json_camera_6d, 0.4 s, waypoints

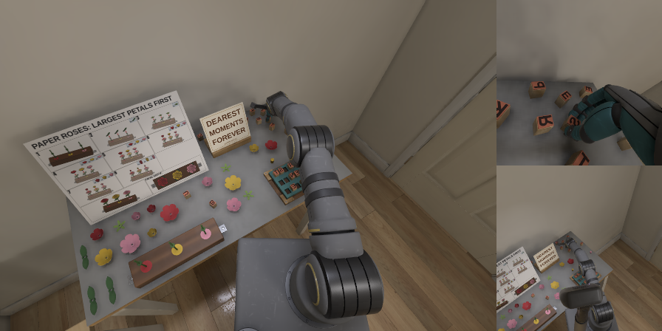R 87 -206 980, -20 47 86, 36 -78 51, 13, tips 13 25 105, 21 51 107, 5 51 106. Base. Head 1 57. Camera 738, 0 -54 -84
{"arm": {"position": [0.087, -0.206, 0.980], "rotation": [-0.912, -0.411, 0.016, 0.361, -0.781, 0.510], "gripper": 0.013, "thumb": [0.013, 0.025, 0.105], "index": [0.021, 0.051, 0.107], "middle": [0.005, 0.051, 0.106]}, "base": [0.000, 0.000, 0.000], "head": [0.014, 0.999]}

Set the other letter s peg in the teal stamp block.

{"arm": {"position": [0.087, -0.213, 0.958], "rotation": [-0.906, -0.420, 0.040, 0.381, -0.774, 0.506], "gripper": 0.000, "thumb": [0.014, 0.042, 0.100], "index": [0.019, 0.043, 0.104], "middle": [0.005, 0.046, 0.103]}, "base": [0.000, 0.000, 0.000], "head": [0.014, 0.999]}
